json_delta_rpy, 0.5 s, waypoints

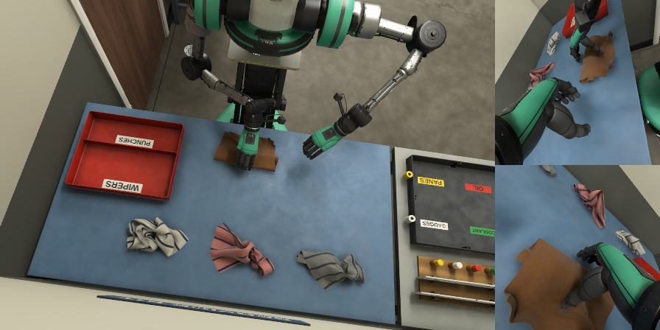R 389 4 853, 1 0 -100, 100 -4 1, 95, tips 15 -8 124, 21 102 126, 4 102 125, -13 102 122, -27 100 105. L 347 242 937, 1 0 -100, -50 87 0, 60, tips 15 -9 125, 21 -84 126, 4 -84 126, -13 -85 122, -28 -87 109. Base. Camera 909 -25 2083, -36 2 -93, -13 99 7

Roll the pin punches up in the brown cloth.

{"right": {"position": {"x": 0.0, "y": 0.0, "z": -14.0}, "rotation": {"roll": -0.1, "pitch": 0.2, "yaw": 0.0}, "grip": 0.98, "thumb": {"thumb_x": 0.0, "thumb_y": -0.1, "thumb_z": 0.2}, "index": {"index_x": -0.3, "index_y": -0.9, "index_z": 0.1}, "middle": {"middle_x": 0.1, "middle_y": 0.4, "middle_z": 0.0}, "ring": {"ring_x": 0.1, "ring_y": -0.7, "ring_z": -0.1}, "little": {"little_x": -0.2, "little_y": 1.2, "little_z": -0.6}}, "left": {"position": {"x": 0.5, "y": 0.2, "z": -0.4}, "thumb": {"thumb_x": -0.6, "thumb_y": -0.6, "thumb_z": 0.0}, "index": {"index_x": 0.0, "index_y": -0.2, "index_z": 0.0}, "middle": {"middle_x": 0.0, "middle_y": -0.2, "middle_z": 0.0}, "ring": {"ring_x": 0.7, "ring_y": 0.0, "ring_z": 0.0}, "little": {"little_x": 0.1, "little_y": 0.0, "little_z": 0.0}}, "base": {"forward": 0.3, "left": 0.0, "turn_left": 0.0}}
